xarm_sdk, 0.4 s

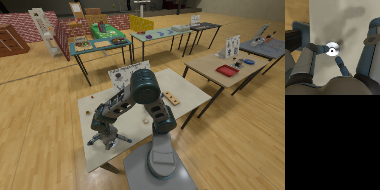R 297 228 46, 0 0 -100, 87 -49 0, 33, tips 0 -26 158, 124 0 138, 0 26 157, -124 0 138. Base. Head -24 47. Camera 13 131 723, 63 -28 -73, -40 -92 0
arm.set_servo_cartesian([297.5, 228.0, 45.9, 180.0, 0.1, 60.8])
arm.set_gripper_position(175)
arm.move_thumb(0.0, -26.4, 157.8)
arm.move_index(123.6, 0.0, 138.1)
arm.move_middle(0.0, 25.8, 157.3)
arm.move_ring(-123.9, 0.0, 138.2)
base.move(0.0, 0.0, 0.0)
head.move(-23.6, 46.5)

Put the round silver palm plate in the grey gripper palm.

arm.set_servo_cartesian([297.5, 228.3, 23.1, 180.0, -0.1, 60.8])
arm.set_gripper_position(174)
arm.move_index(123.4, 0.0, 138.3)
arm.move_middle(0.0, 25.6, 157.3)
arm.move_ring(-123.9, 0.0, 138.3)
base.move(0.1, 0.0, 0.0)
